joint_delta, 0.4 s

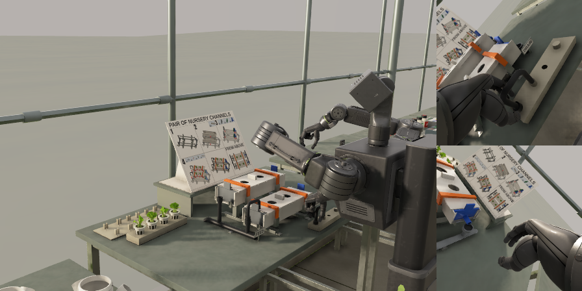R joints 117 82 -105 104 95 -56 2, 523 -378 1055, 13 5 -99, 93 34 14, 27, tips 12 19 104, 20 59 106, 6 60 106, -8 34 56, -18 33 50. L joints 106 -6 -117 133 50 -81 132, 292 -80 870, 0 0 -100, -95 30 0, 30, tips 12 -18 104, 20 -61 106, 6 -61 105, -8 -34 55, -18 -33 50. Torso joints 674. Base. Camera -517 1382 1545, 65 -72 -24, -74 -67 2

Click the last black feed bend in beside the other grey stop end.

R500500500500500500500501t500500500i500500500m500499500r500500499l500500500 L494497492497491500503501t500500500i500500500r500500500l500500499 B500500500
